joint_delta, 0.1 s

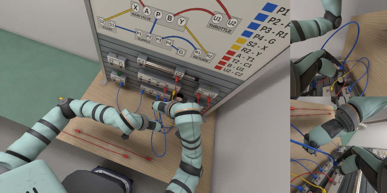R joints 70 36 -6 109 118 -138 7, 542 -153 275, 54 -14 -83, 3 99 -16, 2, tips 12 30 104, 13 52 105, 6 38 54. L joints 88 19 -52 102 72 -83 17, 489 -155 199, 56 -6 -82, 1 100 -7, 2, tips 13 -29 105, 13 -51 106, 6 -37 54. Torso joints 182. Base. Camera 255 -115 809, 50 8 -86, 33 -94 11

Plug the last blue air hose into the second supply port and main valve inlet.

R491404510435373518406498t502513496i502488496m500500500 L470533510486508536434498t500491498i501508498m500500500 B500500500
